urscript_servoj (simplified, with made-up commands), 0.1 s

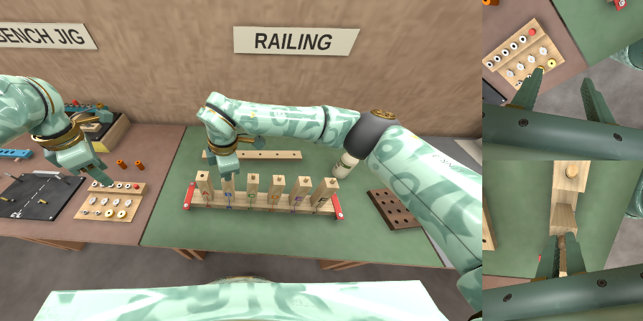R joints 81 7 -85 96 -142 116 124, 399 34 1007, 1 0 -100, -97 -25 -1, 10. L joints 50 68 -39 121 132 -134 43, 376 352 1056, -1 1 -100, -78 -63 0, 53. Torso joints 388. Base. Head -1 52. Camera 123 -2 1419, 62 -1 -78, -2 -100 0
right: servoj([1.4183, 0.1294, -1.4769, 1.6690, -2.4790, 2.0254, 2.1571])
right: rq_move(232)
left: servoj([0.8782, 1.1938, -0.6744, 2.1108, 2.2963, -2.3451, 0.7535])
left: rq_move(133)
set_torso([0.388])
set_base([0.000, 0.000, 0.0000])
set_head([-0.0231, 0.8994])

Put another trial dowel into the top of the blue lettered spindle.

right: servoj([1.4048, 0.1303, -1.4863, 1.6626, -2.4826, 2.0156, 2.1576])
right: rq_move(255)
left: servoj([0.8818, 1.1911, -0.6764, 2.1069, 2.2985, -2.3484, 0.7545])
left: rq_move(132)
set_base([0.000, 0.000, 0.0003])
